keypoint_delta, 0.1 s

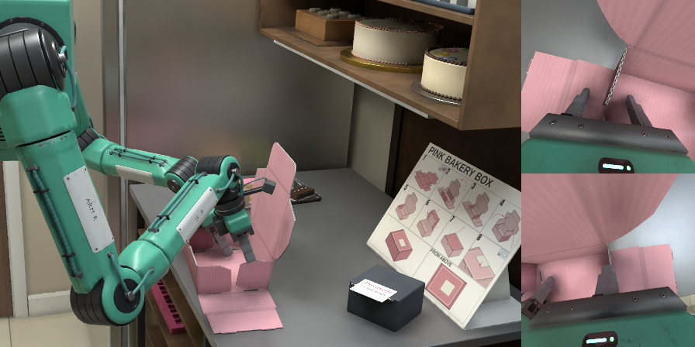R 13 708 1432, 35 93 9, 25 0 -97, 0. L -52 776 1626, 44 88 15, 33 0 -94, 69. Base. Camera 794, 2 34 94, 100 -5 0

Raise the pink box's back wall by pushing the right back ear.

R496511498500501498500501498 L500510501501499496496500504 B500500500
